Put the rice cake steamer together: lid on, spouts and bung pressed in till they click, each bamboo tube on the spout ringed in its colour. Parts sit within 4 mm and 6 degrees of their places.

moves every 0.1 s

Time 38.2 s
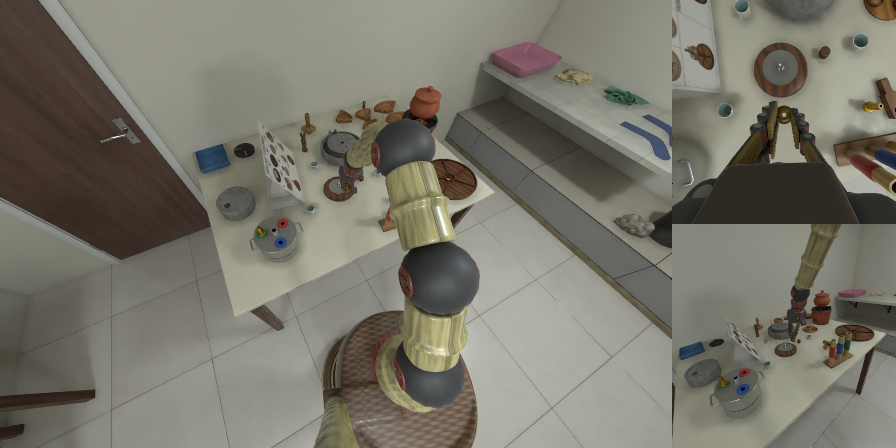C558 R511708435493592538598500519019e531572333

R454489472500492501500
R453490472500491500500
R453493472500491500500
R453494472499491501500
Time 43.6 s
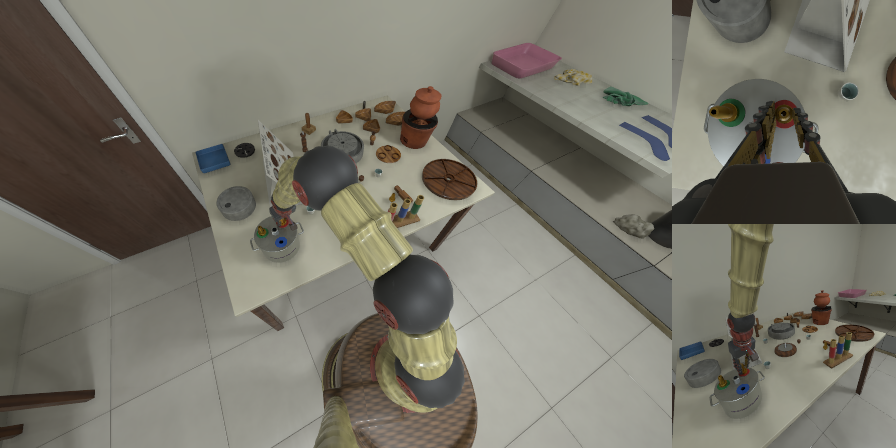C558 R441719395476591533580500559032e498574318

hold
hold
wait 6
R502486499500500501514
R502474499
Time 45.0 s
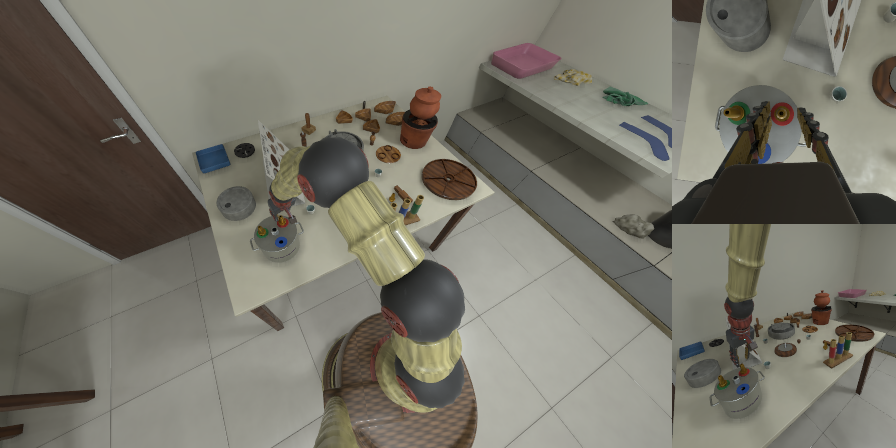C558 R443707397476591533581500558047e503567315

R541497516499508500500
R550498520500511500500
R554498521500513500500
R554499520500514500500
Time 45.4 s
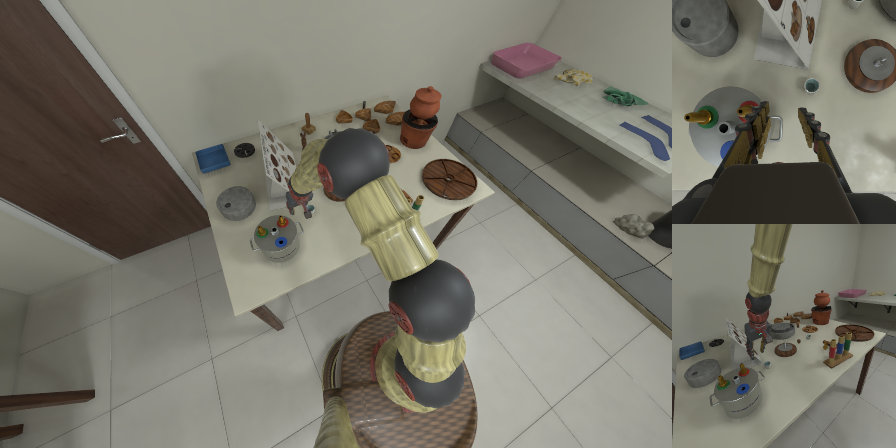C558 R462707404481591536589501546047e511565318

R553499520500515500500
R554501521500515499500
R554501521500516499500
R554502521500517499500
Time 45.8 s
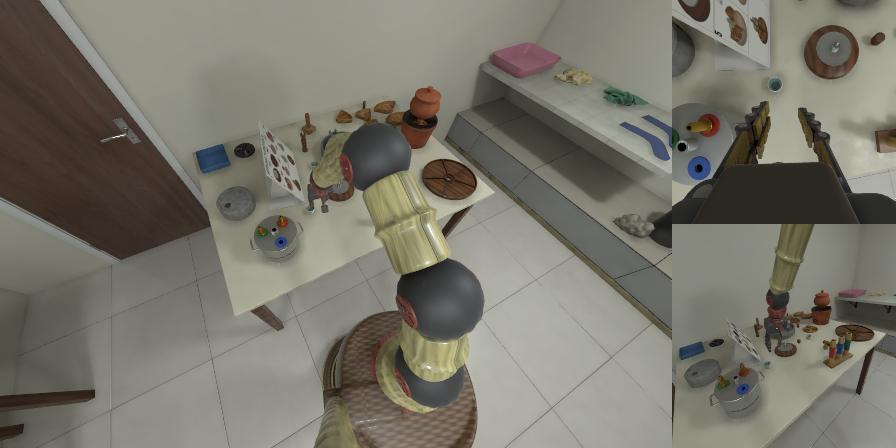C558 R484707413489592538597501525047e519566321

R555502521500518499500
R555501521500518500500
R554502521500518500500
R554503521500519499500
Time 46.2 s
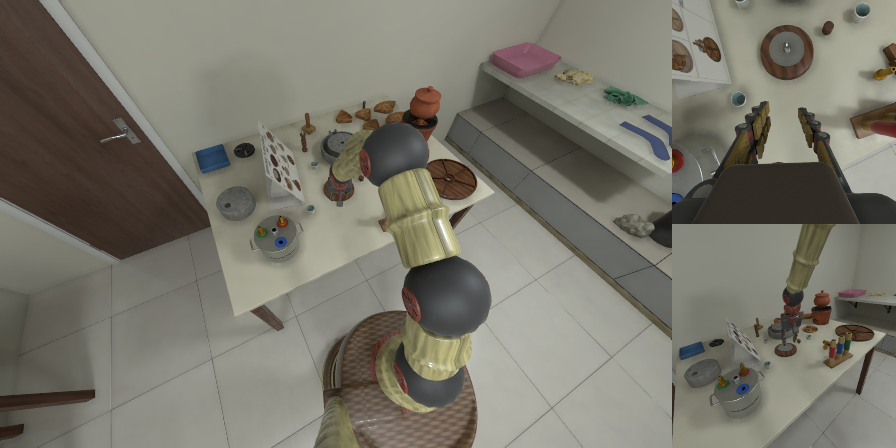C558 R506709422499592539600501500047e527569325

R554504521500519499500
R554504521500518499500
R554504521500518499500
R554506520500518499500
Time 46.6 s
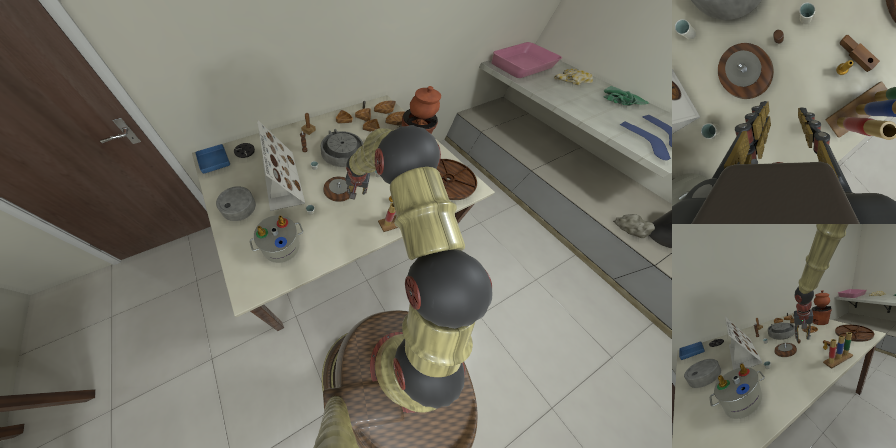C558 R529712431510592537596501473047e535574331

R553507520501517499500
R553508520501516500500
R553509520501515500500
R553511521500514499500
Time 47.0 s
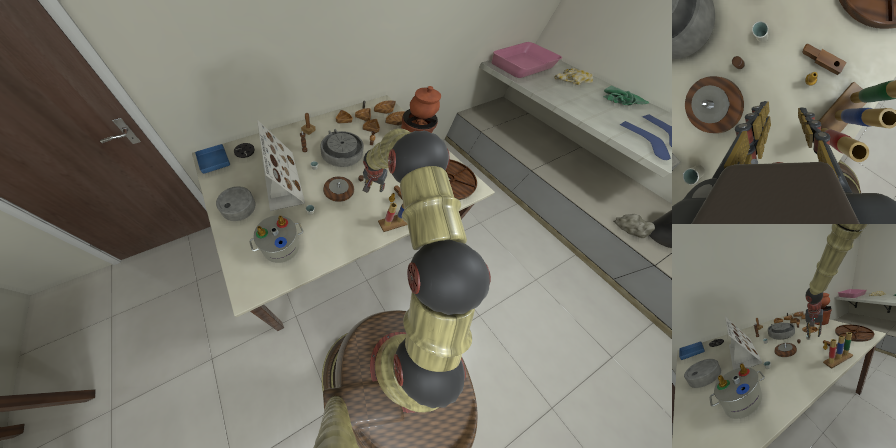C558 R551716440518592534587501451047e543582337

R551515520500513499500
R549518519501512500500
R542523516501509500500
R534527512500506499500
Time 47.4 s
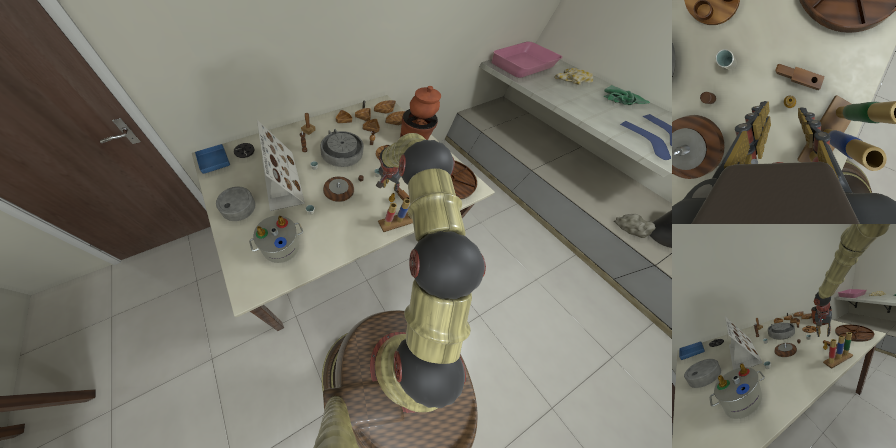C558 R571724448523593530578501437047e551593345

R520526507501503499500
R509521503501502499500
R501511500
hold
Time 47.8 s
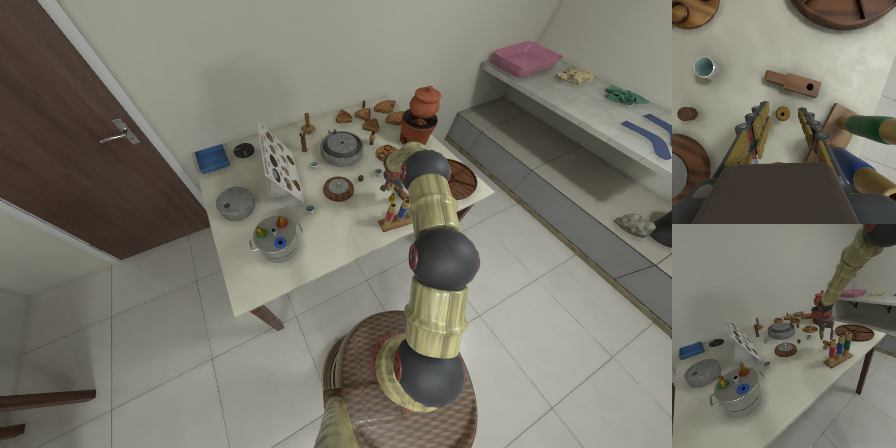C558 R577733450525592529575500434047e554602348

hold
hold
hold
hold
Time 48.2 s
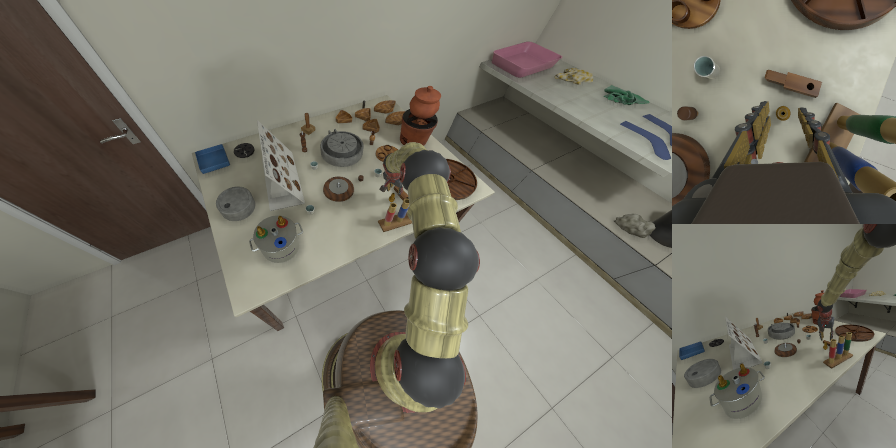C558 R577733451525592529576500435047e554602348

R499499499
R498499499
hold
hold
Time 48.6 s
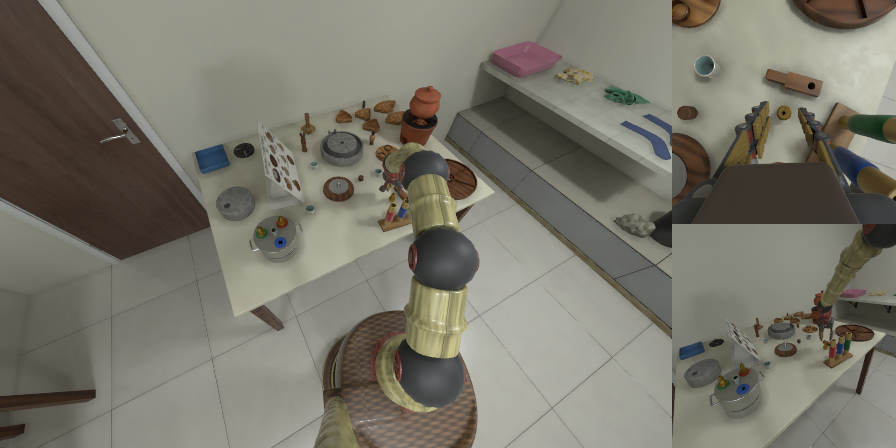C558 R576734451525592529576500435047e554603348

hold
R501507500500500500492
R501516500
R501523500
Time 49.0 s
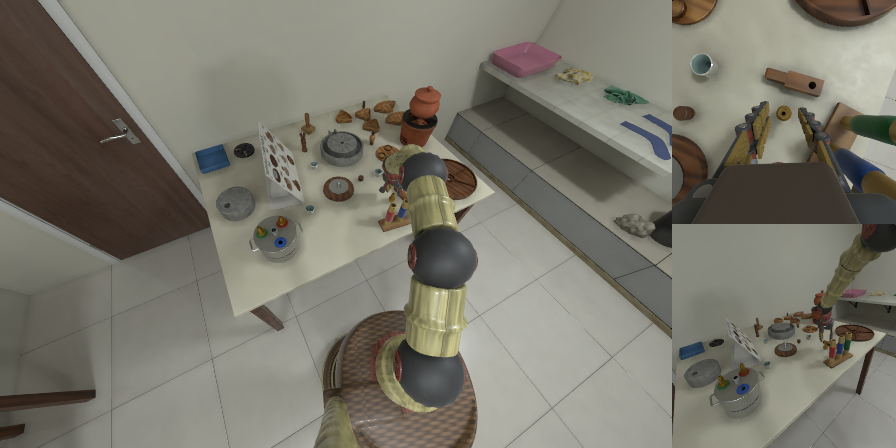C558 R576737451525592529576500435047e554606350

R500522500
R500519498
R500513498
R500506498
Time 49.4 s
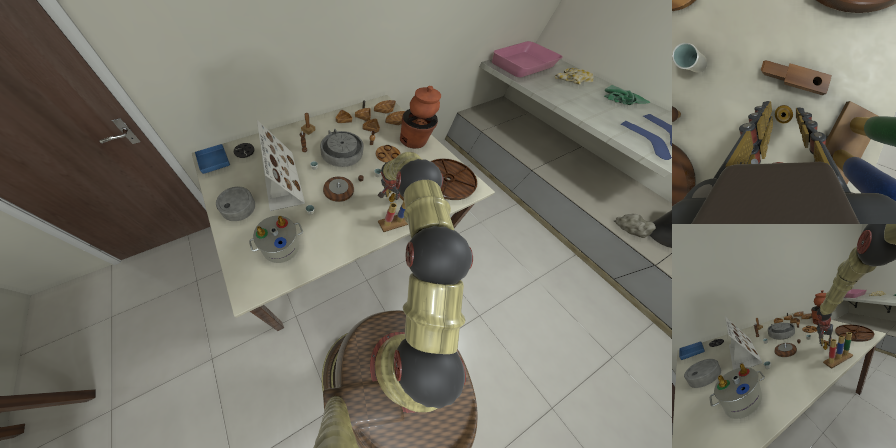C558 R576746451525592529576500435039e554612351

hold
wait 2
R499498499
hold
R499497499
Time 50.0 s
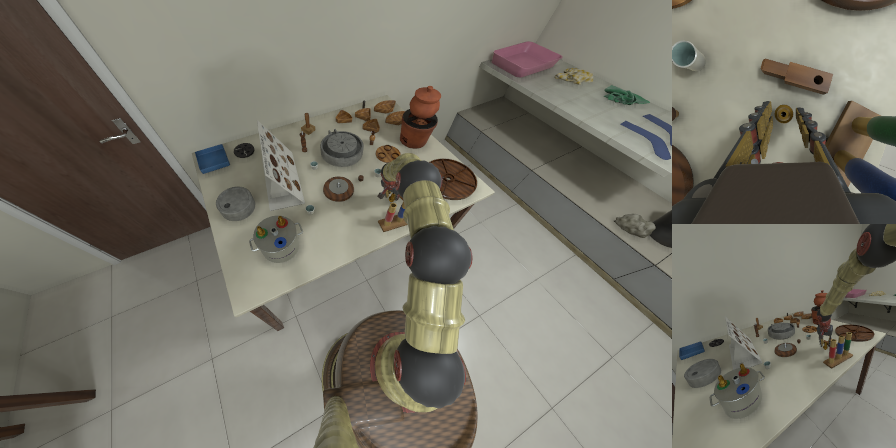C558 R576747451525592529576500435039e554613351

hold
hold
hold
R500498499500500500461
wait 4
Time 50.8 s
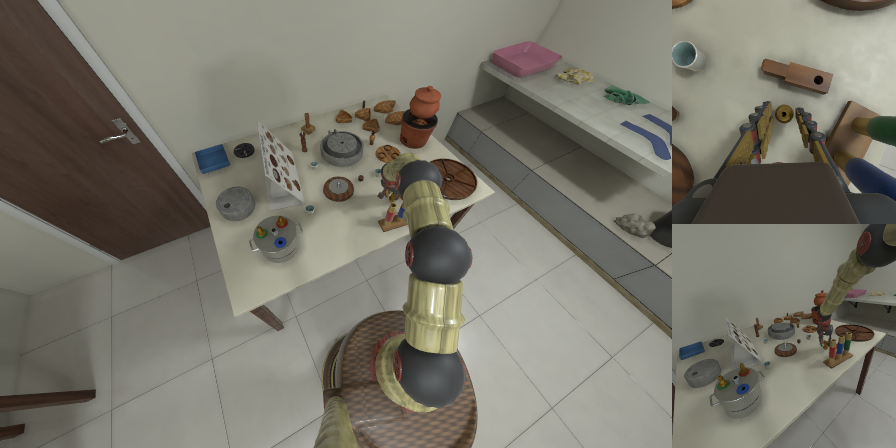C558 R576747451525592529576500435036e554613351

hold
hold
hold
hold
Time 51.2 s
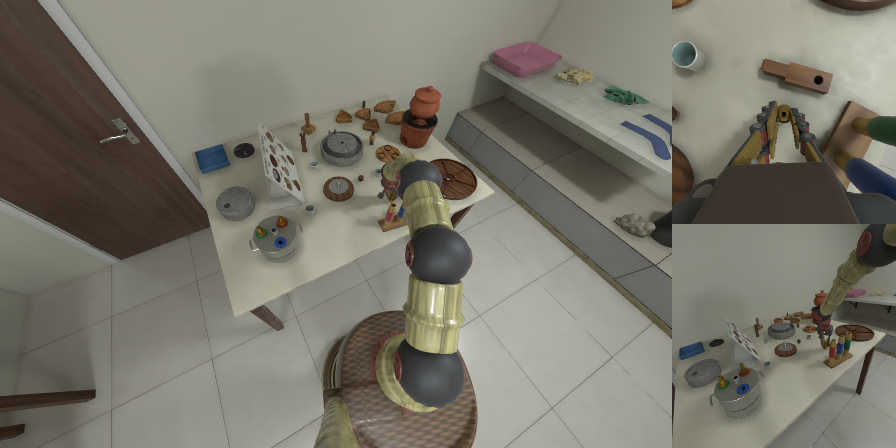C558 R576747451525592529576500435019e554613351

hold
hold
hold
R500496499
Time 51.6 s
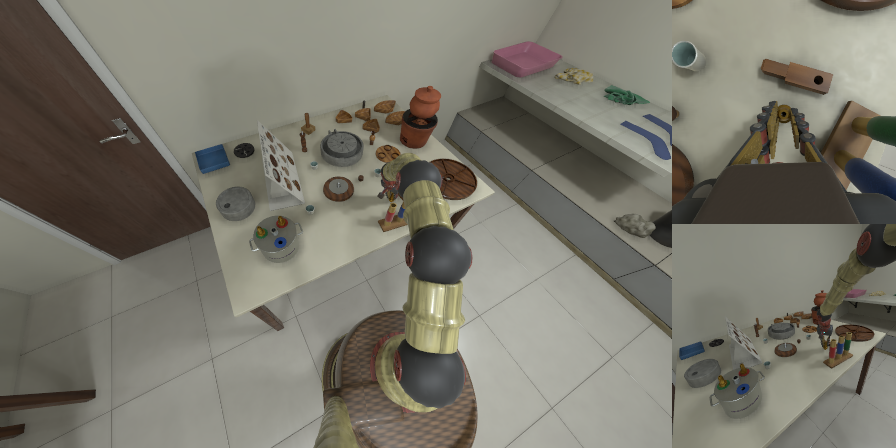C558 R576747451525592529576500435019e554613351

R500487499
R499474498
R496459497501499500500
R493450494500498500500
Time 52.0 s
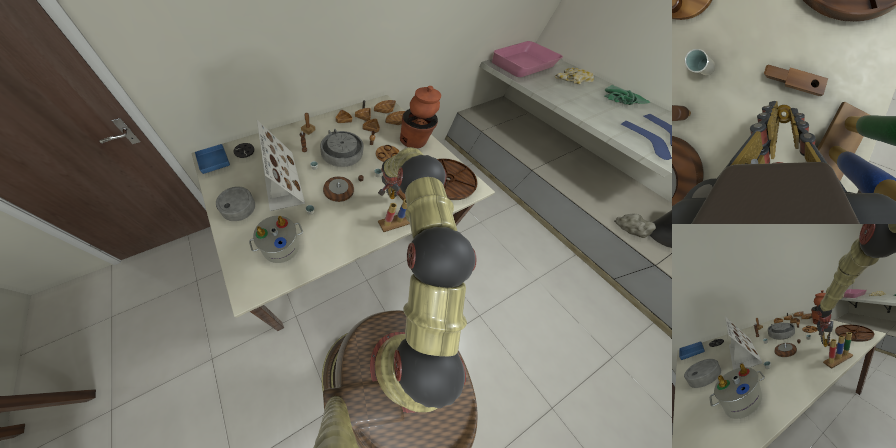C558 R576738450525592530576500435018e553605348

R487446491500497500500
R481448487499496500500
R473453483499495500500
R467458480499493500500
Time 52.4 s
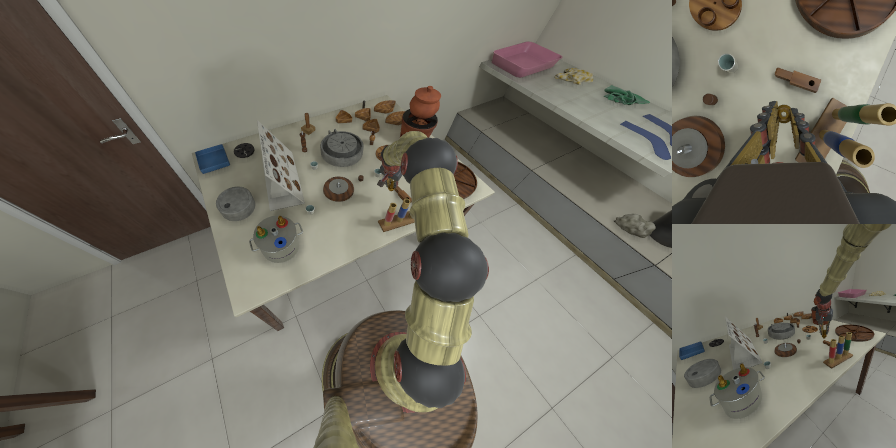C558 R568717446523592532580501440018e550587341

R462465476499491500500
R459471474499489500500
R456476473499488500500
R454481472499487501500
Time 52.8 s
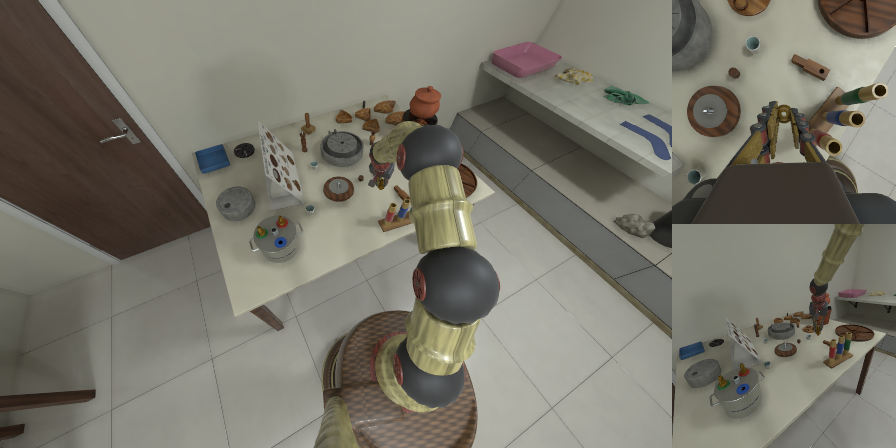C558 R552704436519592535588500453018e543573331

R453485471499486501500
R453488470500485500500
R453491470499485500500
R452494470499484501500
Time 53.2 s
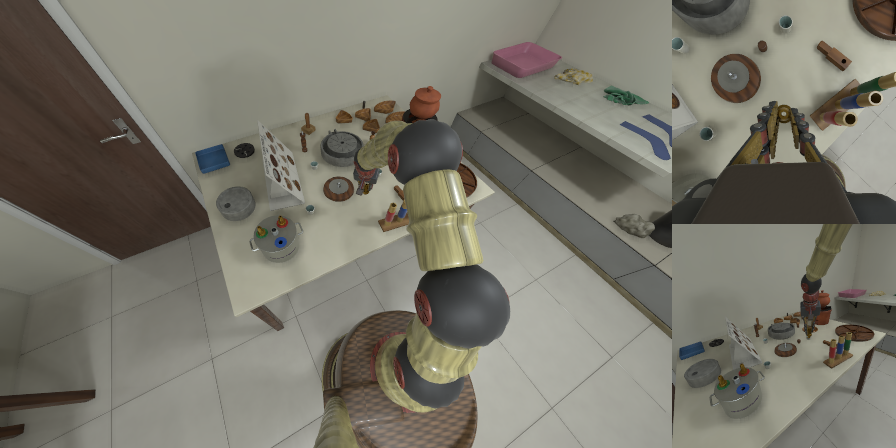C558 R535700426513592538595500469018e536565321

R452496470499484501500
R453498470500483500500
R453498470500483500500
R452499469499483501500
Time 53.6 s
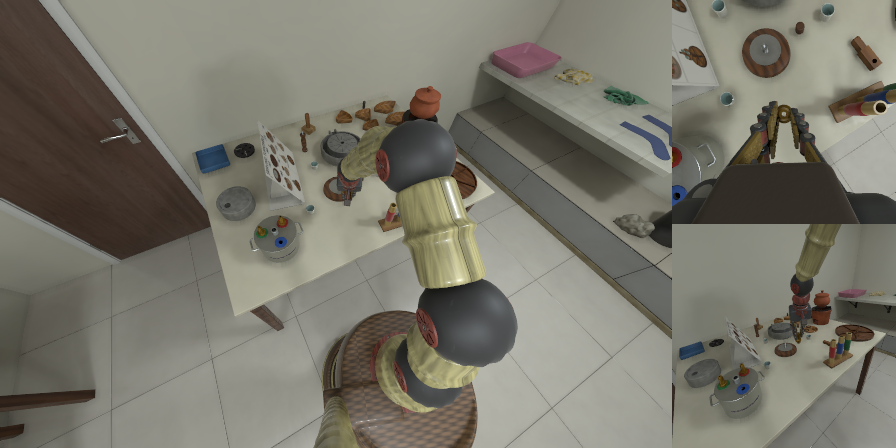C558 R512699413503592539600499495018e530560314

R452500469499483501500
R452502470499483501500
R452503470500483501500
R452504470500483501500
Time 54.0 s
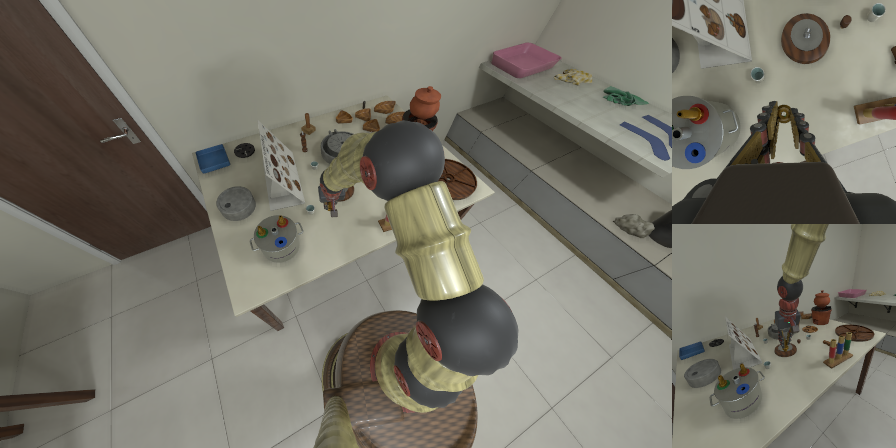C558 R492700401493592538598499519018e524557309

R453505469499483500500
R453505470499483500500
R453506469499484501500
R452506470500485501500
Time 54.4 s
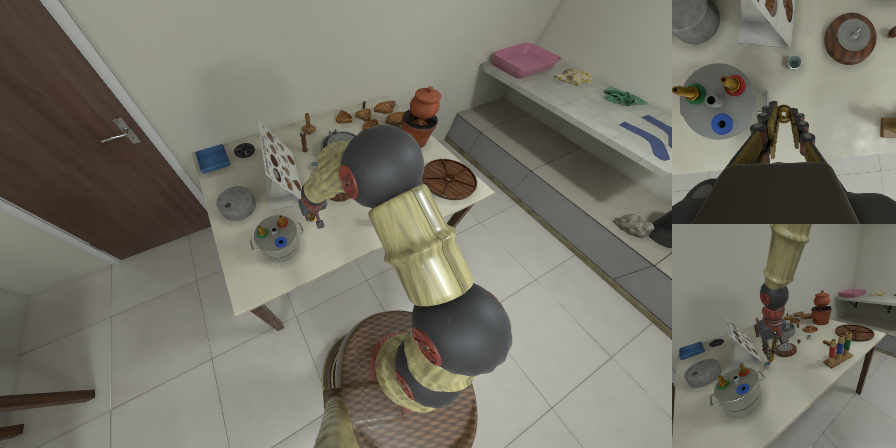C558 R472702389485592535591499542018e516557307

R453507469500485501500
R453508469500485501500
R455508471500487501500
R458507474500489500500
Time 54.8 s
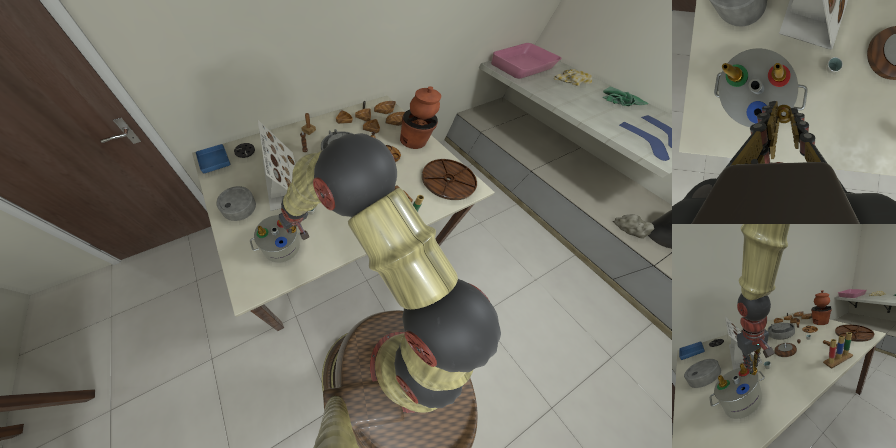C558 R453706377478592532581499559018e508558304

R466507478499491500500
R475507482499494501500
R486509489500496501500
R495510495
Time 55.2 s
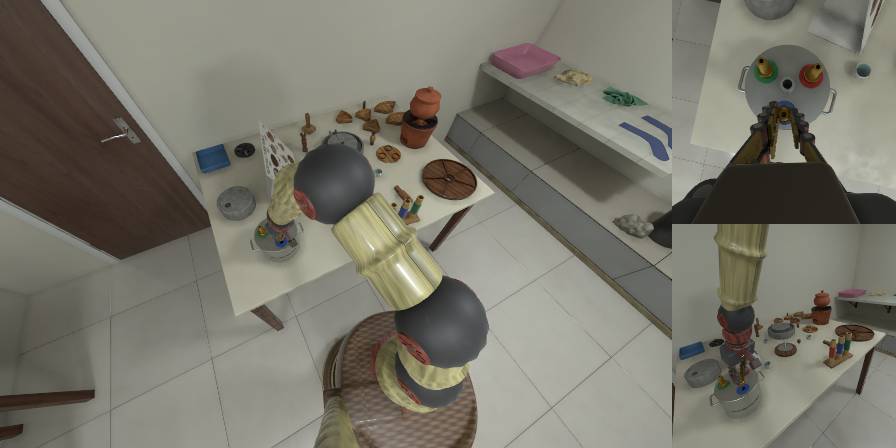C558 R442710370475592529575499566018e502561304

R499506498
hold
hold
hold
hold
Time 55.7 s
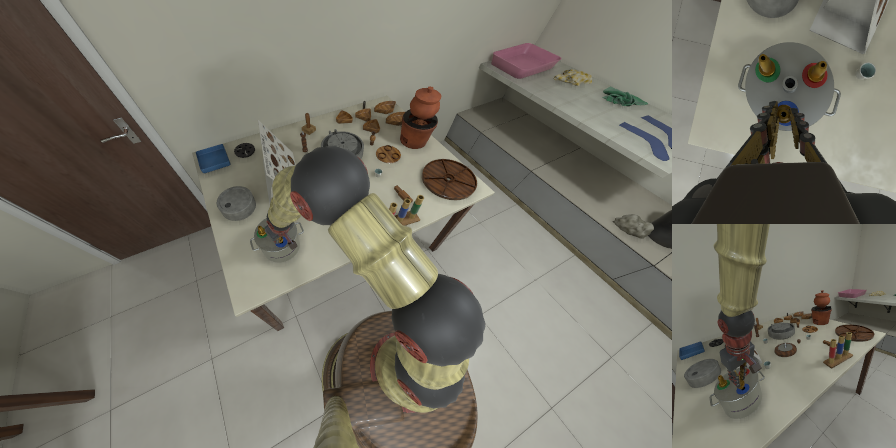C558 R442712370475592529574500567018e501562304

hold
R503498500
hold
hold
hold
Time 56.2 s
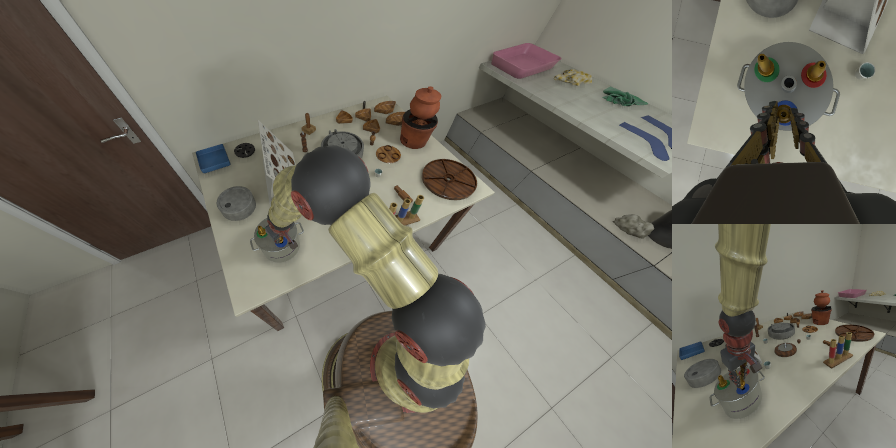C558 R442712370475592529574500567018e501562304

hold
R502499500
R503500501
R503501501
R502501501
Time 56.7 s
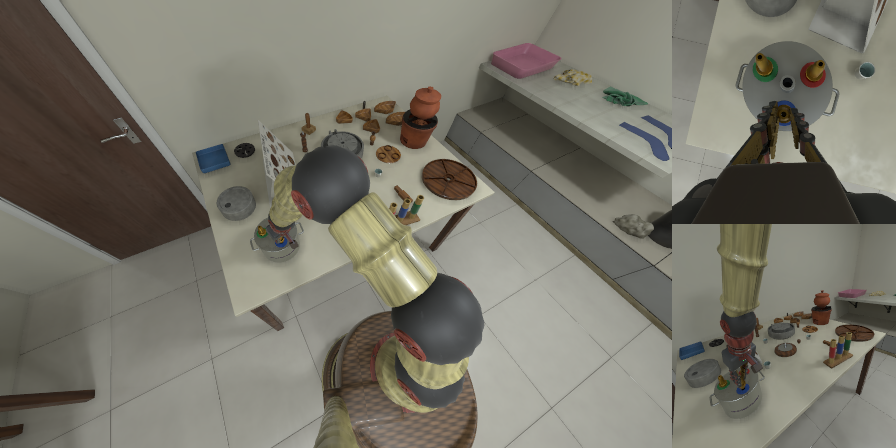C558 R442713371475592529574500567018e501563305

R502502500
R501503499
R501504499
R501503499
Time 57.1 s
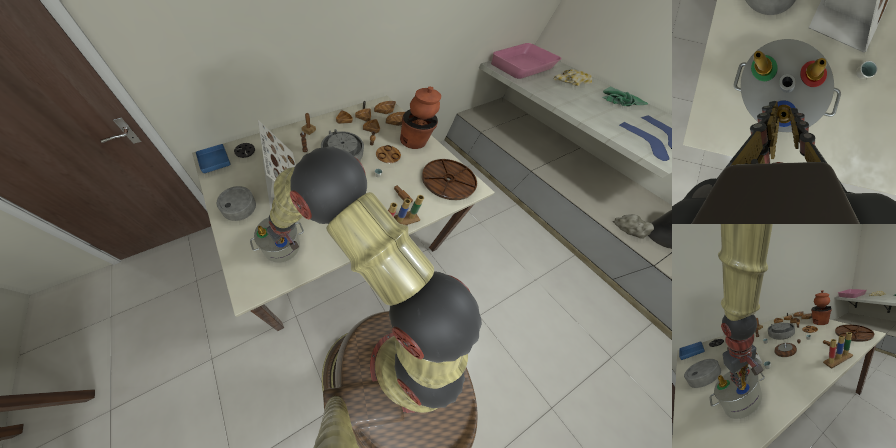C558 R442715371475592529574499567018e500564306

R502503499
R502504499
R502504499
R502504499
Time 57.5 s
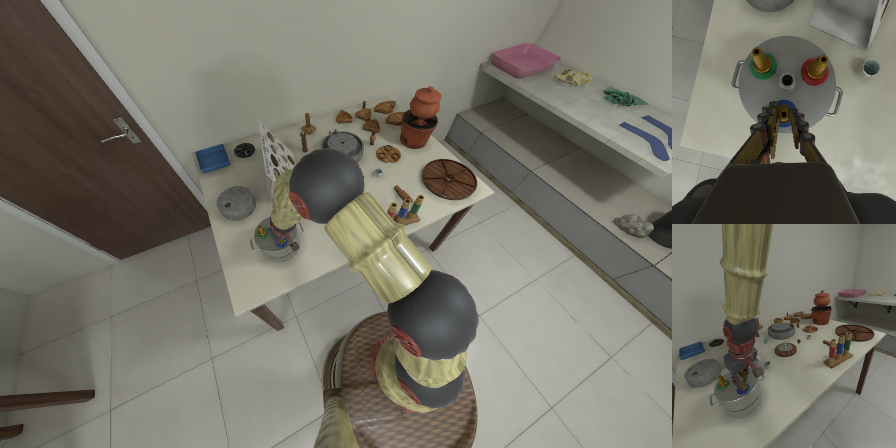C558 R443717371475592529574500567018e499566307

R502504499
R502504498
R502505498
R502508498
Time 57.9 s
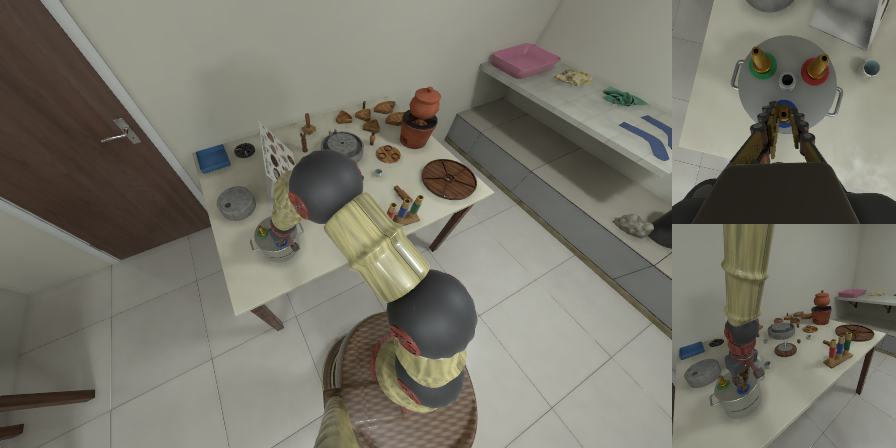C558 R442718371474592530574499567018e499567308

R502510497
R502513497
R503515497
R503517496
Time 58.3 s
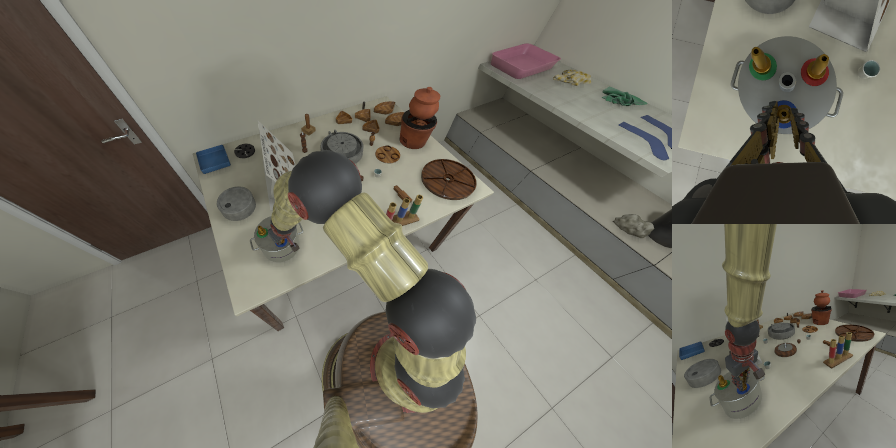C557 R441718372473591531574499567018e497567309

R503519496
R503521496
R501499501500500500500
hold
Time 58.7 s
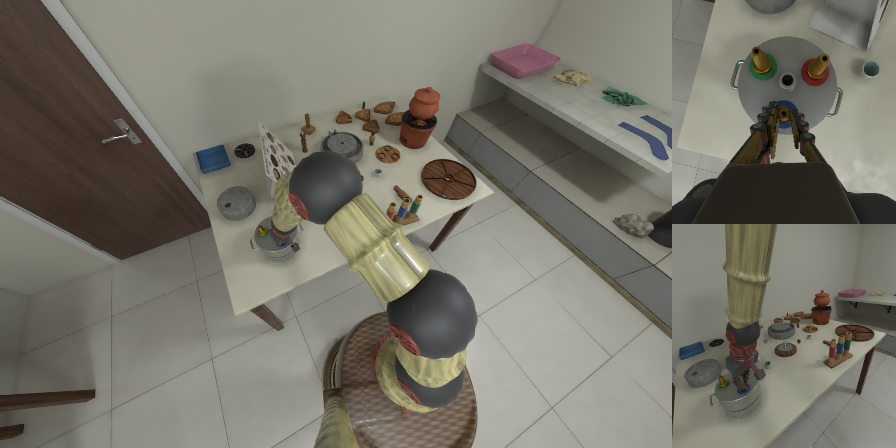C558 R442718372473591531574499567018e498567309

hold
hold
hold
hold
R502498499
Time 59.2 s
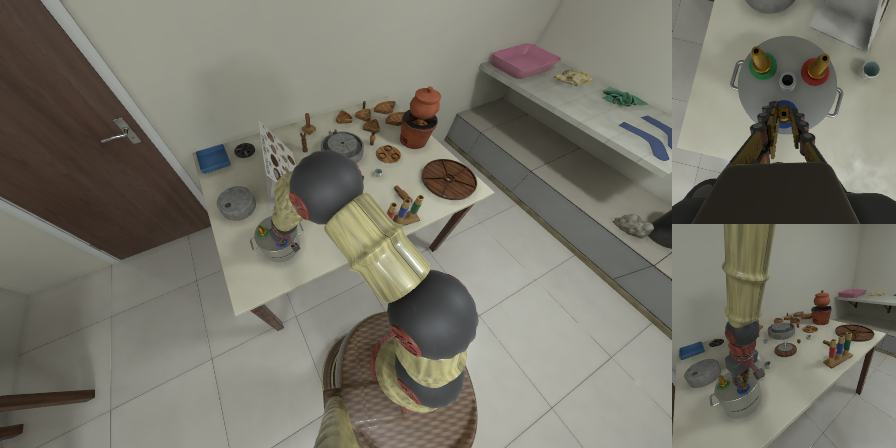C558 R443718372474592531574499567018e499567308

hold
hold
hold
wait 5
R501498499500500500514
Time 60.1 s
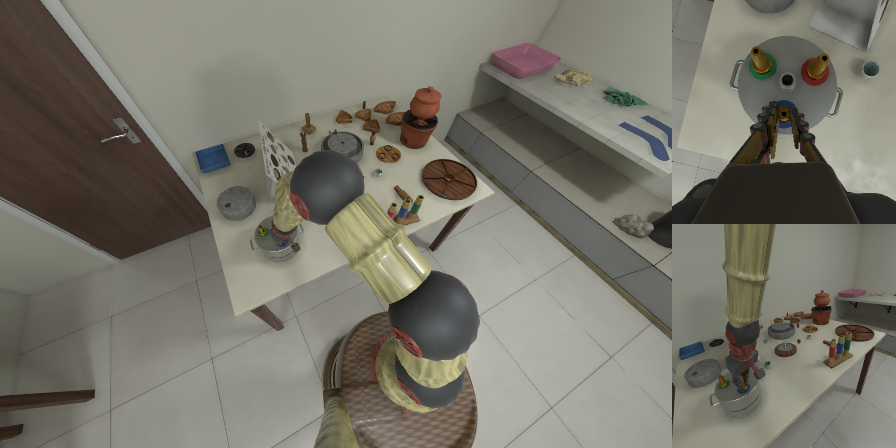C558 R443718371474591531574499567018e500567307

hold
hold
hold
hold
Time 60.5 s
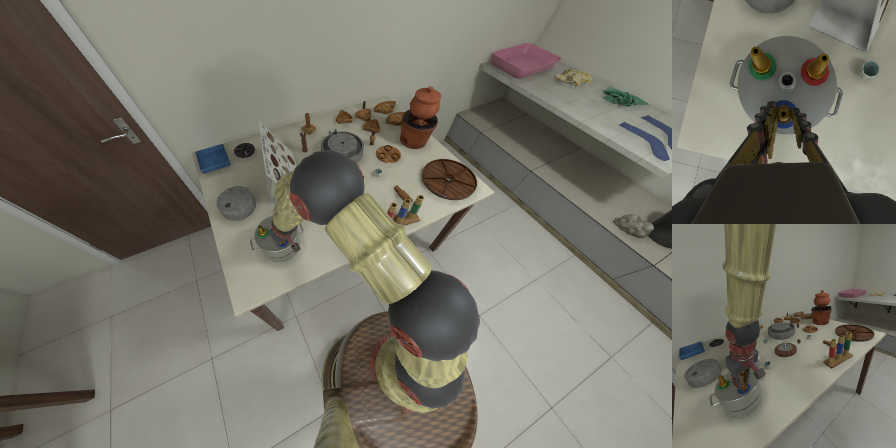C558 R443718371474592531574499567028e500567307

hold
hold
hold
R501487499500500501526
R500476499
